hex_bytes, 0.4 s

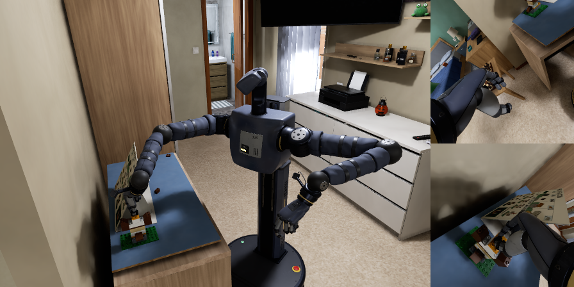R -393 761 1051, -1 100 0, -63 0 78, 4, tips 17 32 124, 17 57 125, 7 45 63, -10 43 56, -22 42 50. L 229 746 868, 0 100 0, 93 0 36, 43, tips 15 -18 125, 24 -75 125, 6 -76 125, -10 -40 66, -22 -39 60. Base. Camera 1681, -2 40 92, 100 5 0

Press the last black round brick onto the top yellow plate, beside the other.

8018037DA800800800FFF7F07FC8028008008008008008008008008008008008008008008008008008008EC800800800800800800800800800800800800800800800800800800
